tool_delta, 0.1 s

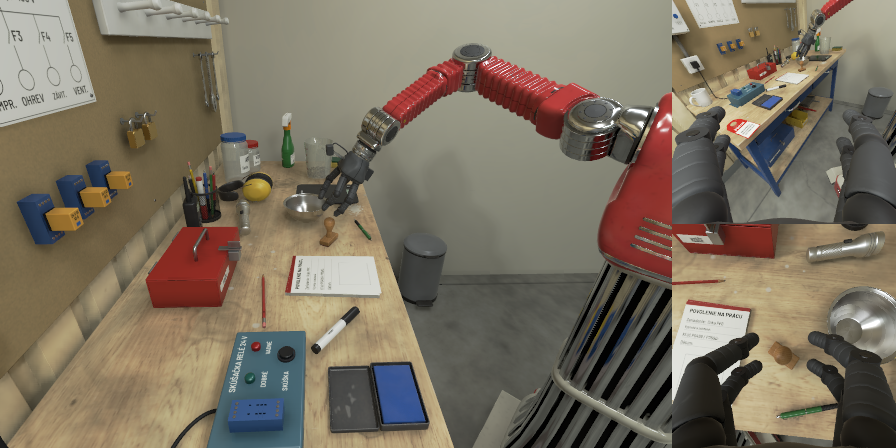R -7 379 835, -52 85 -9, -17 0 99, 54, tips 18 -35 147, 18 35 147, -18 35 146, -18 -35 146. L 458 272 96, -65 26 71, 76 19 63, 126, tips 18 74 147, 18 -74 147, -18 -74 147, -18 74 147. Camera 498, 1 47 88, 100 -3 0

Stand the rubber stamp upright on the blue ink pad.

R495500517500500500494t500504500i500496500m500496500r500504500 L500500500
